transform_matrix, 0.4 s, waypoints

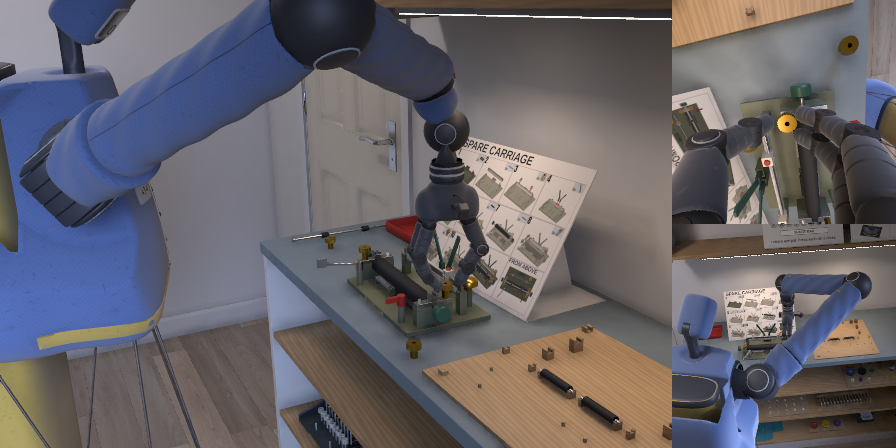R 689 -255 99, 1 0 -100, -100 1 -1, 24, tips 0 -24 176, 15 23 178, -15 23 178. Base. Camera 323 -1454 597, 13 94 -30, 99 -15 -5
matrix: -0.010 -1.000 0.006 0.689 -1.000 0.010 0.002 -0.255 -0.002 -0.006 -1.000 0.099; gripper: 0.024; thumb: 0.000 -0.024 0.176; index: 0.015 0.023 0.178; middle: -0.015 0.023 0.178
base: 0.000 0.000 0.000

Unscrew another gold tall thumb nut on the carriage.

matrix: -0.711 -0.703 0.005 0.688 -0.703 0.711 0.000 -0.256 -0.004 -0.004 -1.000 0.099
